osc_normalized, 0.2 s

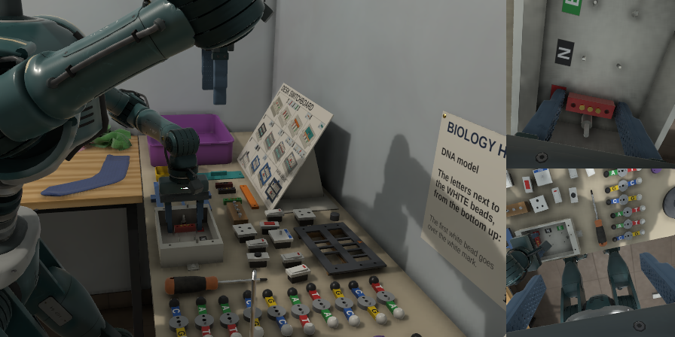R 349 -50 388, 0 0 -100, 0 -100 0, 110. L 319 163 17, 1 -1 -100, -100 1 -1, 59. Base. Camera 203 -884 562, 24 90 -35, 97 -24 4

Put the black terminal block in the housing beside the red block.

[0.000, 0.000, 0.000, 0.000, 0.000, 0.000, -1.00, 0.001, -0.003, 0.020, 0.000, 0.000, 0.000, -0.16, 0.000, 0.000, 0.000]
